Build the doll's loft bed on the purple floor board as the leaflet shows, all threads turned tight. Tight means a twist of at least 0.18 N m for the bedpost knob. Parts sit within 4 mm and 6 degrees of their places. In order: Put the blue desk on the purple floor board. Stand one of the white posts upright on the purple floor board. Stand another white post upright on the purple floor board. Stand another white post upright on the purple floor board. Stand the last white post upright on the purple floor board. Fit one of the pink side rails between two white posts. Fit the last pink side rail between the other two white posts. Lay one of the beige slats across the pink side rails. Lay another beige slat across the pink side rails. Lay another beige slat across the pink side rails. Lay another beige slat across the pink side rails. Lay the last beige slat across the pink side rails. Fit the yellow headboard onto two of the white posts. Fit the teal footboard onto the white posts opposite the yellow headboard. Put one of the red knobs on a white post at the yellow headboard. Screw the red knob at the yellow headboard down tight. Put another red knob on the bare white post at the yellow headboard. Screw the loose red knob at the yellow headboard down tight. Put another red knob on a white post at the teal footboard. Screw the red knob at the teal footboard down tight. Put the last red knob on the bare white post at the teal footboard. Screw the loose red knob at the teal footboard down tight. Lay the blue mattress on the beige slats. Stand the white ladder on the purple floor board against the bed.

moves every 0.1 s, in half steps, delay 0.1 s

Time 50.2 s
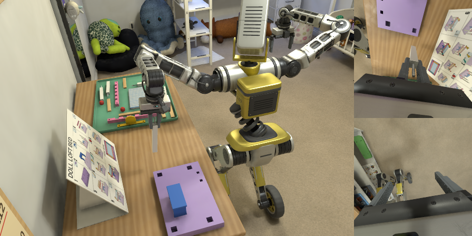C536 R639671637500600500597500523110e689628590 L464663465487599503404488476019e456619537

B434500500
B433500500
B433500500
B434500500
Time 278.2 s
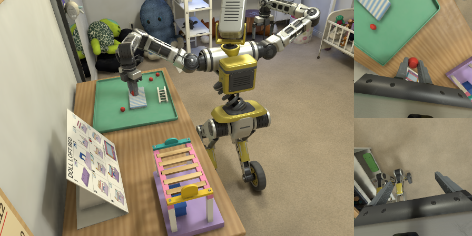C536 R626671695500600500597500522110e676628645 L436665537500600501574501433025e440625609

L541474457498444499500
L534478467500456500500
L524484474500468500500
L513494486500484500500
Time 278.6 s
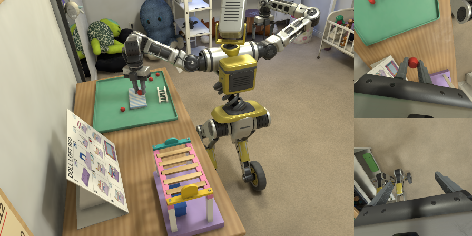C536 R626671695500600500597500522110e676628645 L445660528500600500594500466025e439624598

hold
hold
hold
B498500500
B492500500
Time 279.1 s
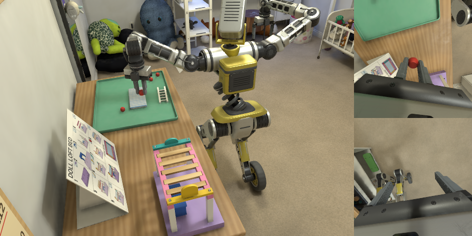C536 R626671695500600500597500522110e676628645 L446660527500600500596500470025e440624596

B485500500
L499500498 B477500500
B470500500
B463500501
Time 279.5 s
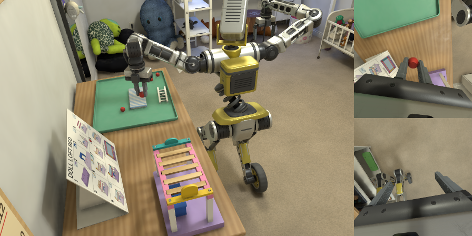C536 R627671690500600500597500522110e677628639 L447659521500600500595500470025e441624590

B456500501
B450500501
B445500500
B441500500
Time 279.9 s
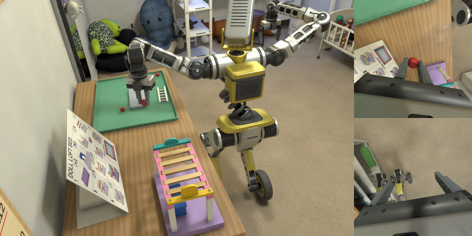C536 R631671671500600500597500523110e681628621 L452659503500600500596500470025e445624571

B437500501
B434500501
B432500501
B431500501
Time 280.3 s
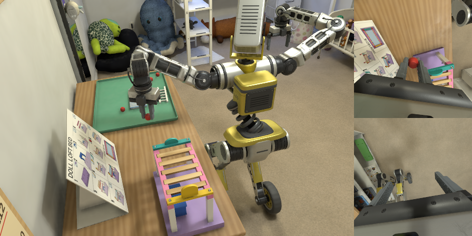C536 R637671645500600500597500523110e688628594 L458659475500600500596500471025e452624544

B430500501
B430500500
B432500500
B434500501
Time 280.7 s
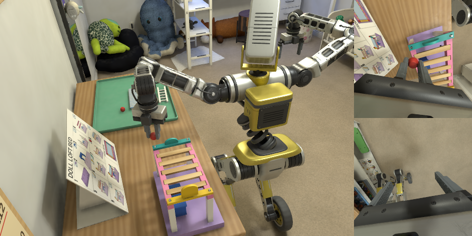C536 R644671614500600500597500523110e695628564 L465659445500600500596500471025e459624514

B437500501
B441500501
B446500501
B451500501
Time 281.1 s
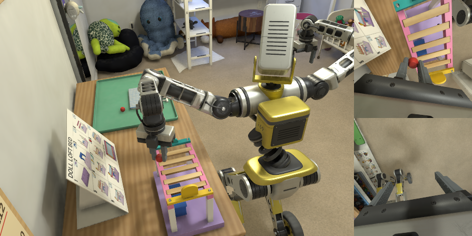C536 R650671587500600500597500523110e701628537 L472659417500600500596500471025e465624486

B457500500
B464500500
B471500500
B478500500
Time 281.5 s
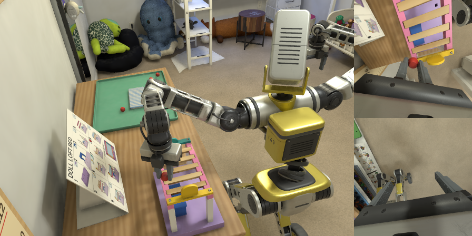C536 R655671568500600500597500523110e705628518 L477660398500600500596500471025e470624467

B485500500
B493500500
hold
hold
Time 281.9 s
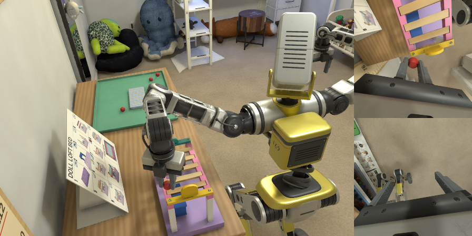C536 R657671561500600500597500523110e707628511 L478660391500600501596500471025e471624460

hold
hold
L501514498
L502526493
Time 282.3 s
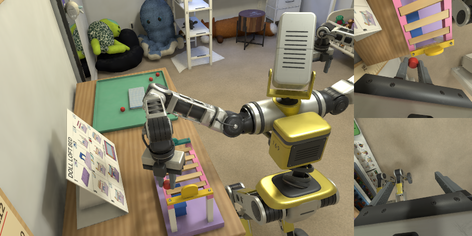C536 R656671562500600500597500523110e707628512 L478659392500600500596500471025e471624460

L500530494
L501526498
L502516499
L500508500
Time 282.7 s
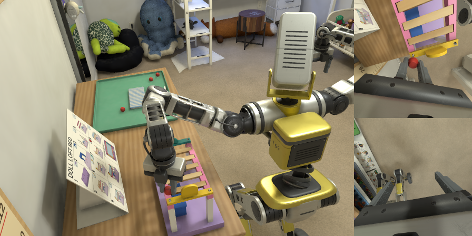C536 R656671562500600500597500523110e707628512 L479665390500600500596500471025e470626460

hold
hold
L500500500
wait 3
L501500502
hold
hold
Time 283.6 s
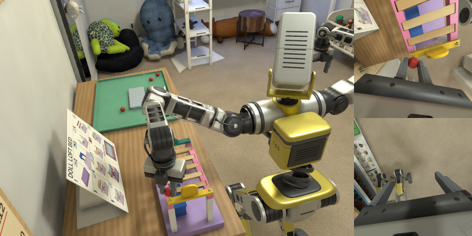C536 R656671562500600500597500523110e707628512 L479666391500600500596500471025e470627460

L498500501
hold
hold
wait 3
L502510499500484500500
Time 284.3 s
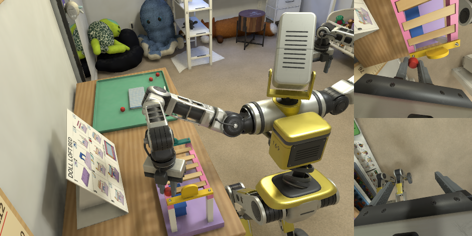C536 R656671562500600500597500523110e707628512 L478666391500600500596500471025e470627460

L501522498500472500500
L499526498500480500500
L500524500
L502518499
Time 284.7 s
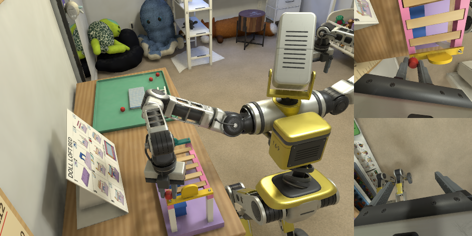C536 R656671562500600500597500523110e707628512 L478670390500600500599500484025e469630460

L500512500
L500510500
L500508500
L500506500
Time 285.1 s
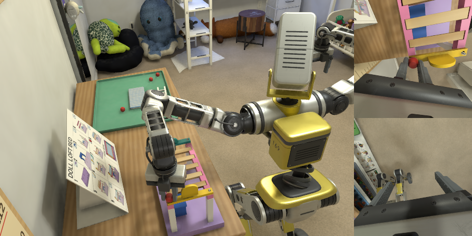C536 R656671562500600500597500523110e707628512 L479674390500600500599500484025e468631461

hold
hold
L500504500500548500500
L498504501500598500500
L498504501500614500500
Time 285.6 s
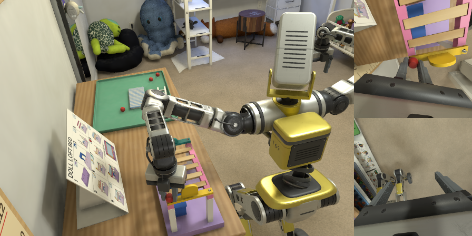C536 R656671562500600500597500523110e707628512 L479674390500600500596500471025e469630461

L498504501500616500500
L500504500500616500500
L500504500500616500500
L498504501500616500500
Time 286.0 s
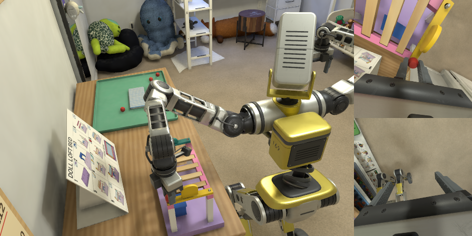C536 R656671562500600500597500523110e707628512 L479674390500600500540500408025e473622462

L498504501500616500500e519474501
L500504500500616500500e508488500
L500504500500616500500e506492498
L501504502500616500500e502496499
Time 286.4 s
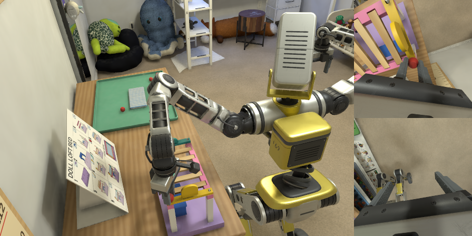C536 R657671562500600500597500523110e707628512 L479674390500600500455500411025e477616463

L501504502500616500500e500500500
L500504500502616499500e504496499
L500504500502616499500e503498497
L500504500500616500500e498504499
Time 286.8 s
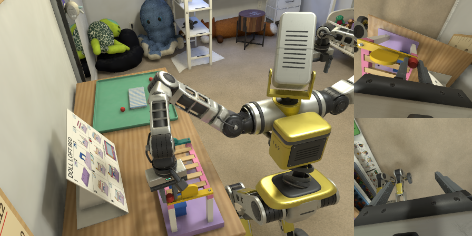C536 R656671562500600500597500523110e707628512 L479674391500600500403500477025e477615463

L501502502500616500500e496504499
L500502500502616499500e502498499
L500502500502616499500e504496499
L500502500500614500500e500500500
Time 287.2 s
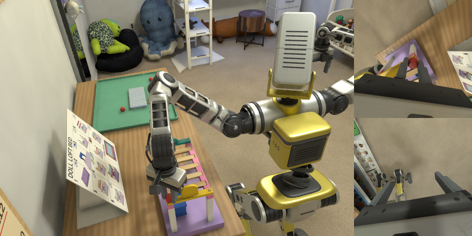C536 R656671562500600500597500523110e707628512 L479674390500600500420500560025e477615463

L501502502500614500500e496504499
L500502500502614499500e499500498
L500502500502614499500e503496497
L500502500500616500500e502500499
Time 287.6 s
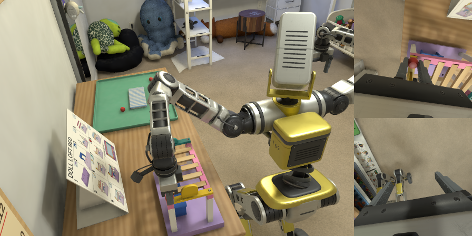C536 R656671562500600500597500523110e707628512 L479674390500600500494500600025e477615463

L500502500500616500500e508490500
L500502500502614499500
L500502500500606500500
L500502500500566500500e520480496
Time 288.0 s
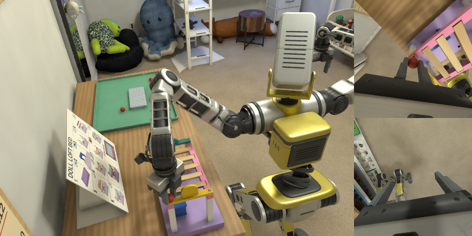C536 R656671562500600500597500523110e707628512 L479674390500600500565500576025e480612462

L500502500500524500500
hold
hold
L500502500502450499510
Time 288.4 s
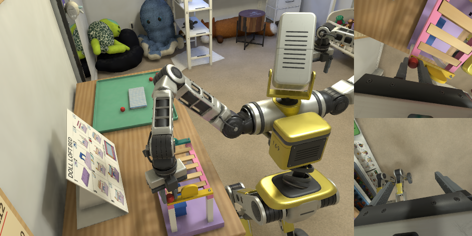C536 R656671562500600500597500523110e707628512 L479674390500600500590500544025e483609462

L500502500502402499509
L498500499500386500500
L500500500500386500500e464546504
L500500500499388498500
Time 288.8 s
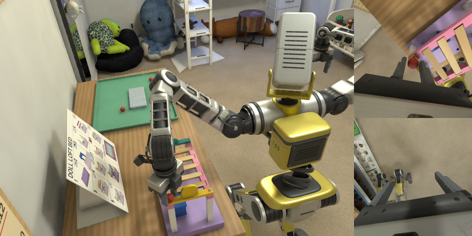C536 R656671562500600500597500523110e707628512 L479674390500600501560500580034e478614462

L500500500499388498500
L500500500500386500500
L500500500500386500500
L500500500500386500500e477540494
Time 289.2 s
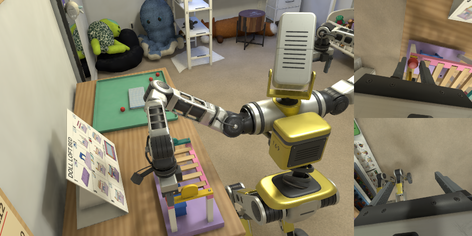C536 R656671562500600500597500523110e707628512 L479674390500600500479500598034e472624462

L500500500500386500500
L500500500500388500500
L500500500500388500500e493520496
L500500500500386500500e498508499
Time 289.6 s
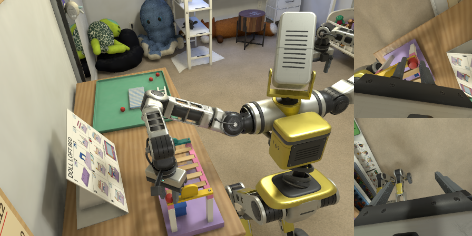C536 R656671562500600500597500523110e707628512 L479674390500600500407500537034e467632461

L500500500500386500500e500500500
L500500500500386500500e498504501
L500502500500386500500e500500500
L500502500500388500500e500500500
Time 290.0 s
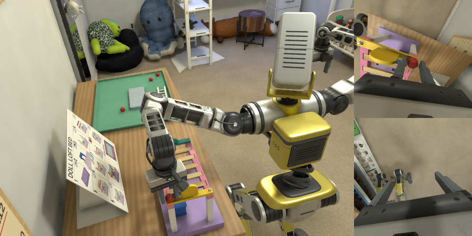C536 R656671562500600500597500523110e707628512 L479674390500600500412500453034e467633460

L500500500500388500500e500500500
L500500500502386499500e499502498
L500500500502386499500e502496499
L500500500500386500500e500500500
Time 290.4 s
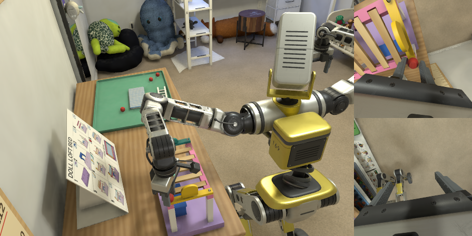C536 R656671562500600500597500523110e707628512 L479674391500600500478500402034e467633460

L500500500500386500500e501500502
L500500500500386500500e500502500
L500500500500388500500e500500500
L500500500500388500500e498504499
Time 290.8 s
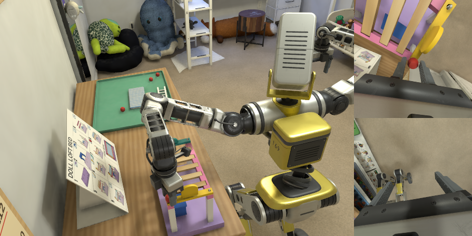C536 R656671562500600500597500523110e707628512 L479674390500600500551500414034e467633460

L500500500502394499500
L500500500502434499500
L500500500500478500500
hold
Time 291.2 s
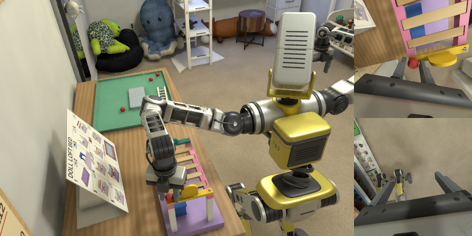C536 R656671562500600500597500523110e707628512 L479674390500600501598500479034e466635459

L500500500500500500500
hold
L500500500500508500466
L500500500500548500500
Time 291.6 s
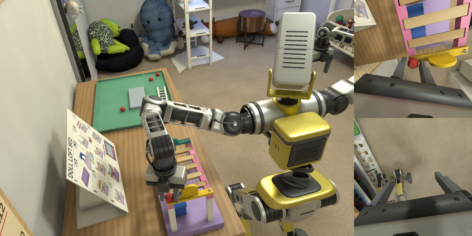C536 R656671562500600500597500523110e707628512 L479674390500600500598500479033e466636459

L500500500500592500500
L501500502500612500500
L501500502500614500500
L500500500500614500500
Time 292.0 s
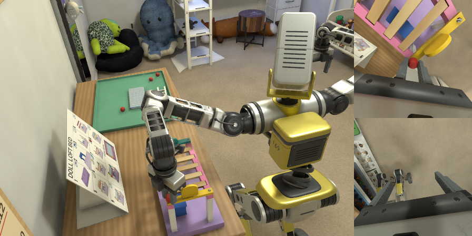C536 R656671562500600500597500523110e707628512 L479674391500600500563500422025e468631461

L500500500500614500500e523456506
L498500501500614500500
L500500500500616500500
L500500500500616500500
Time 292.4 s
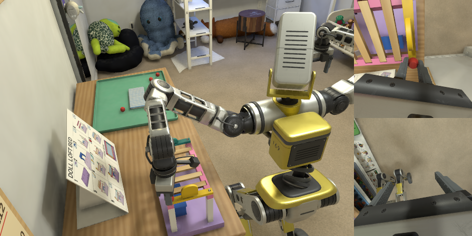C536 R656671562500600500597500523110e707628512 L479674390500600500482500402025e472622462

L500500500500614500500e521472500
L501500502500614500500e512484499
L500500500502614499500e504494499
L500500500502614499500e499500498
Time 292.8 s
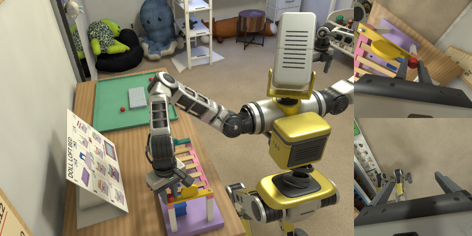C536 R656671562500600500597500523110e707628512 L479674390500600500418500442025e477616463

L501500502500614500500e502498499
L501500502500614500500e504496501
L500500500502614499500e501500498
L500500500502616499500e497504497
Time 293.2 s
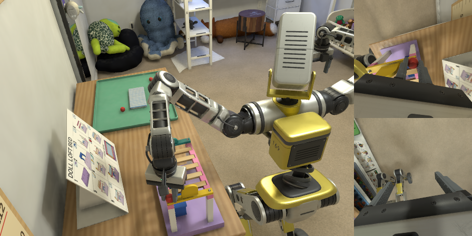C536 R656671562500600500597500523110e707628512 L479674391500600499406500535025e477615463

L500500500500616500500e499500498
L501500502500614500500e502496499
L500500500500614500500e500500500
L500500500500614500500e501500498
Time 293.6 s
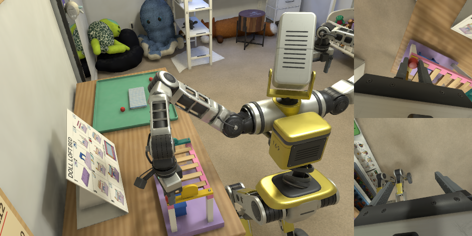C536 R656671562500600500597500523110e707628512 L479674391500600500467500594025e477615463

L500500500502614499500e501500498
L500500500500616500500e500498500
L500500500500616500500e498500501
L500500500500614500500e508490500
